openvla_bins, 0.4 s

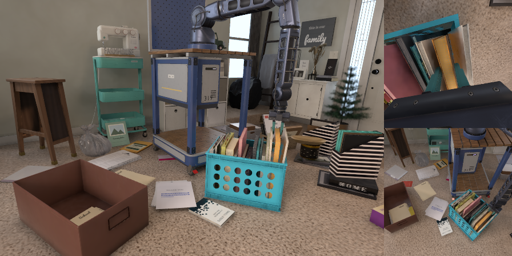R 498 24 1331, -2 96 27, 95 10 -31, 31. Camera 743, 2 -96 -27

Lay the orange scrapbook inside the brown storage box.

128 128 128 128 128 128 0
